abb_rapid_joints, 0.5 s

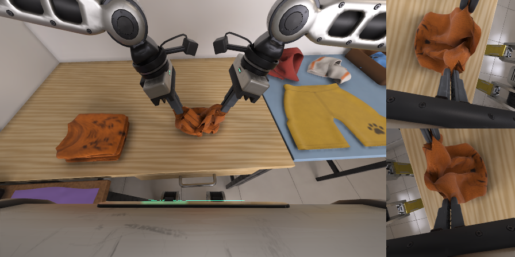R joints 98 47 -95 119 105 -72 -18, 358 -91 952, -7 31 -95, 100 -1 -8, 4. L joints 117 33 -116 118 115 -55 -13, 352 42 950, -6 -31 -95, -100 -6 8, 4. Torso joints 373. Base. Head 0 58. Camera 109 0 1231, 53 0 -85, 0 -100 0
T_ROB_R: MoveAbsJ [98.2,46.5,-94.8,119.3,105.4,-72.4,-18.1], vmax, fine, tool0;
T_ROB_R: g_MoveTo 4.1;
T_ROB_L: MoveAbsJ [116.8,33.2,-115.6,118.1,114.5,-54.5,-12.9], vmax, fine, tool0;
T_ROB_L: g_MoveTo 4.5;
Set_torso [372.7];
Set_base [0.0,0.0,0.0];
Set_head [0.1,58.1];

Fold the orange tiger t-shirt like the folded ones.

T_ROB_R: MoveAbsJ [101.1,42.1,-91.7,106.2,112.6,-79.4,-26.3], vmax, fine, tool0;
T_ROB_R: g_MoveTo 0.0;
T_ROB_L: MoveAbsJ [116.5,31.6,-111.0,103.9,123.9,-65.1,-26.2], vmax, fine, tool0;
T_ROB_L: g_MoveTo 6.5;
Set_base [0.1,0.0,0.0];
